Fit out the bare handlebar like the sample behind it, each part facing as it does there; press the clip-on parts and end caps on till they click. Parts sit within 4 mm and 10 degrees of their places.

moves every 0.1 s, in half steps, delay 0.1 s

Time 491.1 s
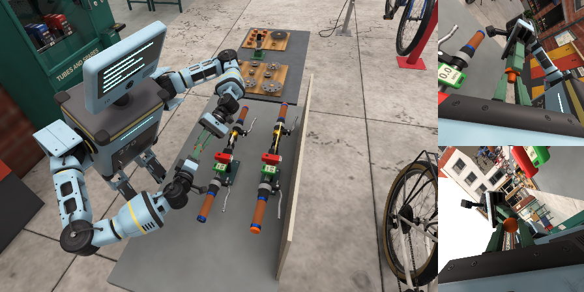C546 R471681419530500595458590513030e384686335 L469682422443538427428435523023e503655539

hold
hold
hold
R494500487 L505500515
R490500468 L510500532
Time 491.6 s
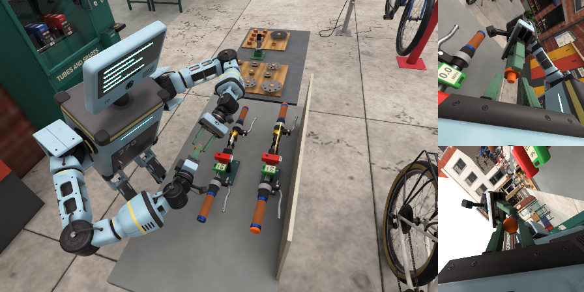C546 R471681419530500595458590513030e384686335 L469682422443538427428435522040e503655539

R485504441 L519500559501498498500
R480510419 L528500579505496496500
R480520407502498501500 L538498590508494491500
R483528407 L544496591513492487500
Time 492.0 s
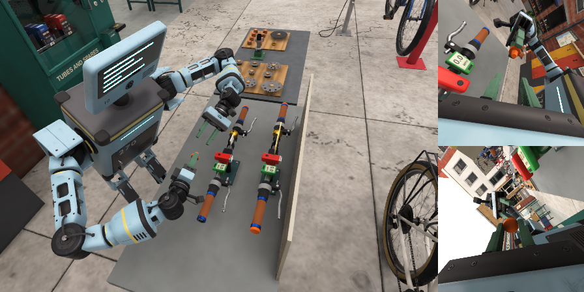C546 R467682407530500595458590513030e377687333 L473682434445539426426435520040e497659551

R486534406 L550490590515490483500
R484534405502500501500e474500493 L552486590515490483500
R482536408501500503500e478500493 L554486591515490483500
R482538408e483504497 L554490591515490483500
